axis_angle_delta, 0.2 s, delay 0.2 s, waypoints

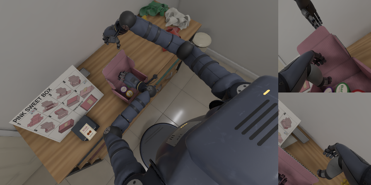R 699 -75 1160, 6 3 -100, 92 38 6, 54, tips 15 12 125, 21 82 126, 4 81 126, -12 82 122, -27 84 109. L 572 -41 973, 62 16 -77, -74 -20 -64, 52, tips 15 -13 124, 21 -80 126, 4 -80 126, -12 -81 122, -28 -83 109. Base. Camera 182 123 1749, 30 -20 -93, -63 -77 -4

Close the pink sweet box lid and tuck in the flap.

right position: -0.1 7.8 0.0; rotation: 0.12 -0.97 -0.19 0.3; gripper: 5.4; thumb: 0.0 0.0 0.0; index: 0.0 0.0 -0.1; middle: 0.0 0.1 0.0; ring: 0.0 0.0 0.0; little: 0.0 0.0 0.0
left position: 0.0 0.0 0.0; rotation: 0.19 0.43 -0.88 0.1; gripper: 5.2; thumb: 0.0 0.0 0.0; index: 0.0 0.1 -0.1; ring: 0.0 -0.1 0.0; little: 0.0 0.0 0.0
base: 0.0 0.0 0.0
